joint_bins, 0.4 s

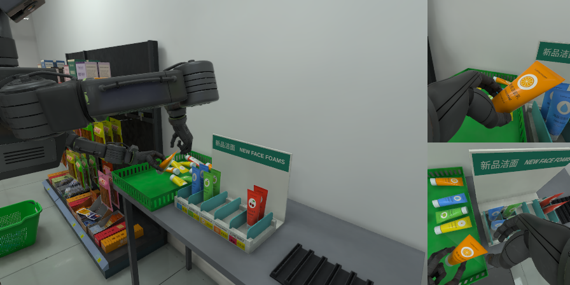R joints 100 28 -107 100 85 -70 128, 518 -31 253, -16 53 -83, 59 -63 -51, 31, tips 13 17 105, 20 61 105, 5 61 105, -8 34 55, -18 33 50. L joints 34 42 -73 117 -23 -61 134, 512 67 151, 52 -58 -63, -84 -50 -22, 33, tips 12 -16 104, 20 -61 106, 5 -61 105, -8 -35 47, -18 -35 43. Torso joints 828. Base. Camera -7 -740 535, 69 67 -28, 70 -71 1

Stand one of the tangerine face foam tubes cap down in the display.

128 128 128 127 128 129 127 100 128 128 128 128 128 128 128 128 128 128 128 128 128 128 128 116 115 131 125 105 123 142 56 128 128 128 128 128 128 128 128 128 128 128 128 128 128 128 128 128 128 128
